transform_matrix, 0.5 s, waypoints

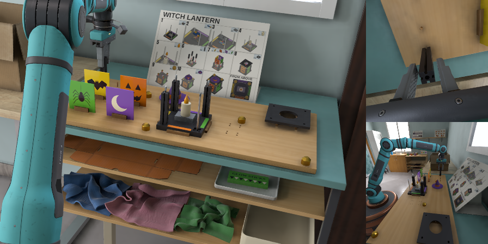R 886 277 105, 0 0 -100, -100 -7 0, 33. Camera -422 -457 607, 86 27 -44, 33 -94 7
matrix: 0.066 -0.998 0.001 0.886 -0.998 -0.066 0.001 0.277 -0.001 -0.001 -1.000 0.105; gripper: 0.033

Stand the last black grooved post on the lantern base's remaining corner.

matrix: 0.065 -0.998 -0.001 0.886 -0.998 -0.065 -0.001 0.277 0.001 0.001 -1.000 0.103; gripper: 0.000
